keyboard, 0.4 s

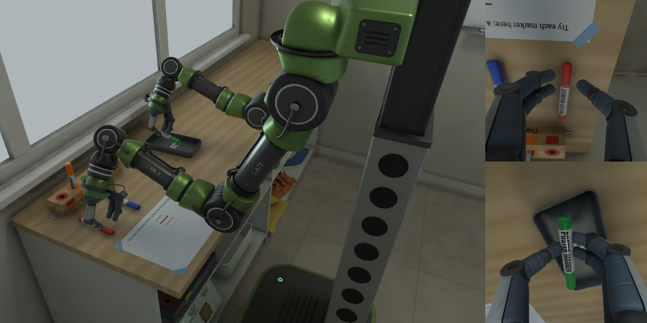R -269 759 1255, -3 100 0, 58 1 81, 9, tips 0 -12 141, 12 14 145, -12 14 145. L -348 774 802, 0 100 0, -46 0 -89, 29, tips 0 23 145, 12 -23 146, -12 -23 147. Base. Camera 1583, 2 57 82, 100 -4 0

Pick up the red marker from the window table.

R> w3 x9
